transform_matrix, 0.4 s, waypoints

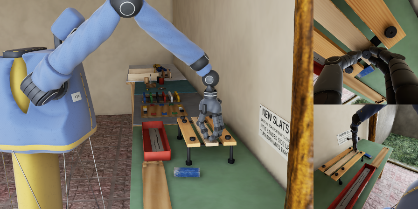R 810 -60 139, 0 0 -100, 84 -54 0, 17, tips 0 -21 176, 15 19 178, -15 18 178. Base. Camera 926 -1608 650, -22 95 -23, 97 22 -3
matrix: 0.543 0.840 -0.004 0.810 0.840 -0.543 0.003 -0.060 0.000 -0.005 -1.000 0.139; gripper: 0.017; thumb: 0.000 -0.021 0.176; index: 0.015 0.019 0.178; middle: -0.015 0.018 0.178
base: 0.000 0.000 0.000

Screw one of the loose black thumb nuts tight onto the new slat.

matrix: 0.961 0.277 -0.006 0.813 0.277 -0.961 0.009 -0.059 -0.003 -0.011 -1.000 0.138; gripper: 0.002; thumb: 0.000 -0.007 0.171; index: 0.015 0.006 0.174; middle: -0.015 0.007 0.174
